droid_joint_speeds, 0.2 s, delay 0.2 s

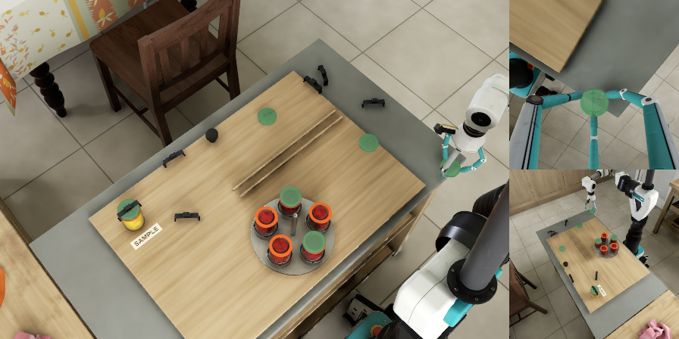R joints 111 115 -108 131 -98 90 -76, 257 -431 24, 0 0 -100, 6 -100 0, 53, tips 0 -32 199, 29 16 199, -29 16 199. Torso joints 259. Base. Camera 33 515 1461, 36 -32 -88, -67 -75 0

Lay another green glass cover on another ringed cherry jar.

[0.17, -0.70, -0.10, 0.21, 0.21, -0.01, 1.38, 0.78, 0.000, 0.000, 0.000, 0.000, 0.000, 0.000, 0.000, 0.000, 0.000, 0.007, 0.000, 0.000, 0.00]
